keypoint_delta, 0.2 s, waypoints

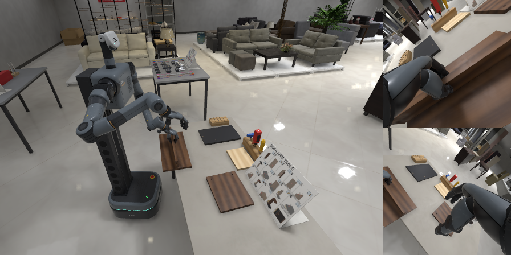R -100 623 926, 1 100 0, 84 -1 54, 77, tips 17 0 124, 28 93 125, 6 94 125, -17 94 121. L -170 1011 1295, 1 100 -9, -99 0 -15, 11, tips 16 -32 123, 25 -59 124, 6 -59 124, -14 -59 120. Base. Camera 1799, -1 56 83, 100 1 0

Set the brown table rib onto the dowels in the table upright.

R506510505503499505496499499t500503500i500497500m500497500r500497500 L501511500508499502487499499t508453472i498527486m500514493r501507498 B500500500
